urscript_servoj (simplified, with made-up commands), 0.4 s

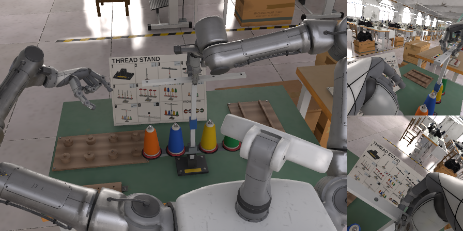R joints 130 47 -87 114 94 -79 96, 554 38 414, 1 1 -100, 100 0 1, 14, tips 16 36 134, 26 66 136, 6 66 135, -11 47 60. L joints 83 94 -65 94 157 -67 -7, 557 337 367, -33 -63 -70, -81 57 -14, 47, tips 12 -8 134, 16 -94 136, 7 -47 80, -11 -43 72. Torso joints 560. Base. Camera -358 210 1028, 76 -9 -64, -12 -99 -1
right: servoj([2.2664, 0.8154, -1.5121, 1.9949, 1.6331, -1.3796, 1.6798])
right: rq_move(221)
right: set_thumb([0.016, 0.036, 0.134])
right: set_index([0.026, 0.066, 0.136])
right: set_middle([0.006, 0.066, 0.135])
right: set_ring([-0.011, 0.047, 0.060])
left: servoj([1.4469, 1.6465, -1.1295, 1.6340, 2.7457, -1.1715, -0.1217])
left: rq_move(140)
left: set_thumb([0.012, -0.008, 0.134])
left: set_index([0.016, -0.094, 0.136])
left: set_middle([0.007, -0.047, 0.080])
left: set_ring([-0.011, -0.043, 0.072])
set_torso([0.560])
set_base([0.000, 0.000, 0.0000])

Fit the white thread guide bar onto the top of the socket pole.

right: servoj([2.2430, 0.8225, -1.5142, 2.0221, 1.6095, -1.3579, 1.6884])
right: rq_move(255)
right: set_thumb([0.016, 0.063, 0.123])
right: set_index([0.024, 0.051, 0.130])
right: set_middle([0.006, 0.054, 0.129])
right: set_ring([-0.011, 0.046, 0.061])
left: rq_move(141)
